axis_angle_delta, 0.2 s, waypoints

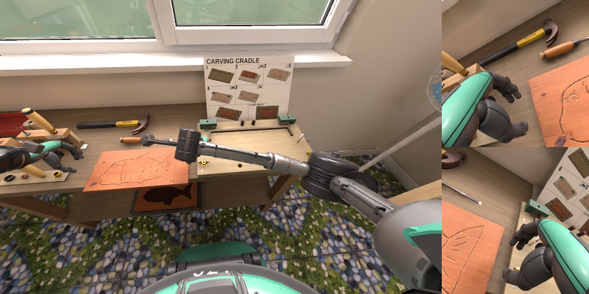R 464 64 60, 2 13 -99, 99 -15 0, 40, tips 15 19 124, 24 74 125, 6 75 125, -10 40 66, -22 39 60. L 470 471 56, 3 -14 -99, -99 -15 -1, 40, tips 14 -19 124, 24 -74 125, 6 -75 125, -10 -40 66, -21 -40 59. Base. Head -6 44. Camera 141 -7 510, 61 -8 -79, -10 -99 2

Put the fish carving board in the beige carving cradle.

right position: -0.1 0.0 -1.8; rotation: 0.99 -0.03 -0.10 0.3; gripper: 4.0; thumb: 0.0 0.0 0.0; index: 0.0 0.0 0.0; middle: 0.0 0.0 0.0; ring: 0.0 0.1 0.0; little: 0.0 0.0 0.0
left position: 0.0 0.0 -1.5; rotation: 0.96 -0.29 0.04 0.3; gripper: 4.0; thumb: 0.0 0.0 0.0; index: 0.0 0.0 0.0; middle: 0.0 0.0 0.0; ring: 0.0 0.0 0.0; little: 0.0 0.0 0.0
base: 0.0 0.0 0.0
